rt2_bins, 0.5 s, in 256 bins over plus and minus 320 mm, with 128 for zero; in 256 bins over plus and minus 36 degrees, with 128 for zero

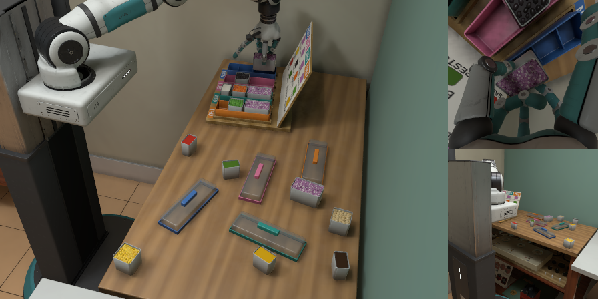R 496 610 109, -1 5 -100, -15 99 6, 48, tips 0 -36 147, 110 -36 130, 16 26 147, -16 26 147, 20 7 94. Base. Camera 810 -951 954, -22 74 -64, 95 30 2

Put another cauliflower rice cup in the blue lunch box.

0 128 129 120 120 129 125 201 128 128 128 128 128 128 128 128 128 128 128 128 128 128 128 128 128 128
